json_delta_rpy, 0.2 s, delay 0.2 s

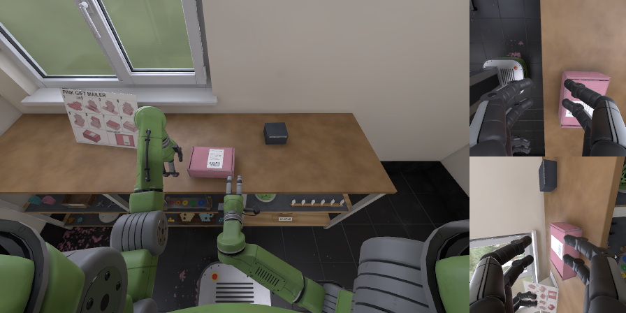R 431 1 976, 95 -4 -31, -31 1 -95, 50, tips 18 -33 146, 18 33 147, -18 33 147, -18 -33 147. L 497 247 1006, 1 -1 -100, 100 -3 1, 50, tips 18 33 147, 18 -33 147, -18 -33 147, -18 33 146. Base. Head 0 54. Camera 105 0 1621, 58 0 -81, 0 -100 0

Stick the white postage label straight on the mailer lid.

{"right": {"position": {"x": 0.3, "y": -0.3, "z": 0.3}}, "left": {"position": {"x": 0.5, "y": 0.6, "z": 0.2}}}
